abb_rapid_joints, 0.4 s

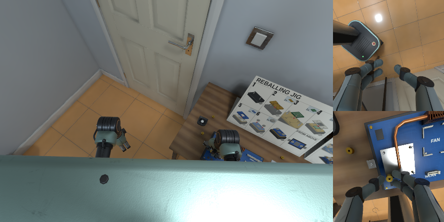R joints -21 -2 101 -2 -79 129, 285 -230 49, 0 0 -100, -63 -78 0, 15, tips 0 -17 145, 12 16 146, -12 16 147. L joints -18 -3 104 -4 -88 -140, 306 231 82, -3 3 -100, 77 64 -1, 24, tips 0 21 145, 12 -20 147, -12 -20 146. Torso joints 932. Base. Camera 113 2 872, 44 1 -90, 3 -100 0
T_ROB_R: MoveAbsJ [-21.5,-1.5,100.7,-1.6,-79.4,128.8], vmax, fine, tool0;
T_ROB_R: g_MoveTo 15.3;
T_ROB_R: Set_thumb [0.0,-16.6,145.2];
T_ROB_R: Set_index [11.5,15.7,146.4];
T_ROB_R: Set_middle [-11.5,15.7,147.1];
T_ROB_L: MoveAbsJ [-17.8,-2.6,104.0,-4.0,-88.1,-140.5], vmax, fine, tool0;
T_ROB_L: g_MoveTo 23.8;
T_ROB_L: Set_thumb [0.0,20.9,145.2];
T_ROB_L: Set_index [11.5,-19.8,146.6];
T_ROB_L: Set_middle [-11.5,-20.3,146.5];
Set_torso [931.5];
Set_base [0.0,0.0,0.0];

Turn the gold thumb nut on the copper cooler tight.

T_ROB_R: MoveAbsJ [-21.8,-1.8,101.1,-2.0,-79.3,75.8], vmax, fine, tool0;
T_ROB_R: g_MoveTo 14.7;
T_ROB_R: Set_thumb [0.0,-17.0,145.2];
T_ROB_R: Set_index [11.5,16.0,146.3];
T_ROB_R: Set_middle [-11.5,15.9,147.1];
T_ROB_L: g_MoveTo 24.0;
T_ROB_L: Set_thumb [0.0,21.0,145.2];
T_ROB_L: Set_index [11.5,-20.0,146.8];
T_ROB_L: Set_middle [-11.5,-19.9,146.6];
Set_base [-0.2,0.0,0.0];
